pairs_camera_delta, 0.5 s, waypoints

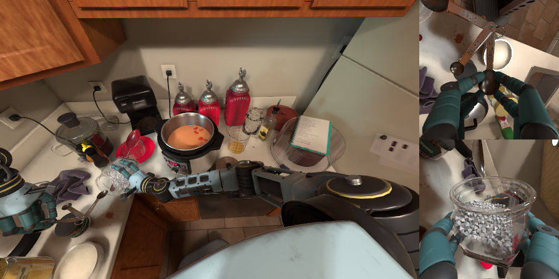R -360 154 587, -90 -12 42, -8 -90 -42, 104, tips 18 -59 132, 19 61 131, -19 58 132, -19 -57 131. L -488 238 405, 3 87 49, 31 46 -83, 13, tips 19 15 131, 19 -14 131, -19 -16 131, -19 16 131. Base. Head -25 49. Camera 678, 0 -65 -76

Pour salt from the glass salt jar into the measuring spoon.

R: position x=+1 y=-1 z=-2 rotation rx=+0.4 ry=-0.2 rz=+0.2 grip=-15 thumb thumb_x=+0 thumb_y=+26 thumb_z=+4 index index_x=+0 index_y=-52 index_z=-3 middle middle_x=+0 middle_y=-49 middle_z=-4 ring ring_x=+0 ring_y=+48 ring_z=-4 | L: position x=+1 y=+0 z=-1 rotation rx=+0.1 ry=+0.0 rz=+0.0 grip=-13 thumb thumb_x=-1 thumb_y=-11 thumb_z=-4 index index_x=+0 index_y=+18 index_z=-8 middle middle_x=+0 middle_y=+19 middle_z=-8 ring ring_x=+0 ring_y=-19 ring_z=-8 | base forward=+0 left=+0 turn_left=+0.0
